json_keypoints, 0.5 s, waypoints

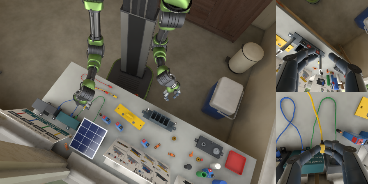R 575 -131 891, 9 12 -99, -2 99 12, 7, tips 0 -11 141, 12 13 144, -12 12 145. L 322 400 941, 21 16 -97, -49 87 3, 34, tips 0 26 146, 12 -25 147, -12 -25 147. Base. Camera 842 241 2175, -36 -5 -93, -33 94 8
{"right": {"points": [563.6, -146.0, 1010.0, 574.8, -144.4, 889.8, 574.3, -117.6, 893.1], "thumb": [0.0, -11.1, 141.3], "index": [11.5, 13.5, 144.3], "middle": [-11.5, 12.5, 144.5]}, "left": {"points": [296.5, 381.0, 1056.6, 308.6, 423.1, 941.7, 335.0, 376.2, 939.9], "thumb": [0.0, 26.0, 145.8], "index": [11.5, -24.9, 146.7], "middle": [-11.5, -24.9, 146.7]}, "base": [0.0, 0.0, 0.000]}

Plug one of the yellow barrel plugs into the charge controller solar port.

{"right": {"points": [623.9, -155.1, 927.2, 635.4, -150.3, 807.5, 637.5, -130.6, 810.1], "thumb": [0.0, 3.6, 134.4], "index": [11.5, -1.1, 138.2], "middle": [-11.5, -2.0, 138.5]}, "left": {"points": [296.8, 380.9, 1056.4, 308.8, 423.3, 941.6, 335.5, 376.0, 939.7], "thumb": [0.0, 26.3, 145.8], "index": [11.5, -25.3, 146.8], "middle": [-11.5, -25.3, 146.8]}}
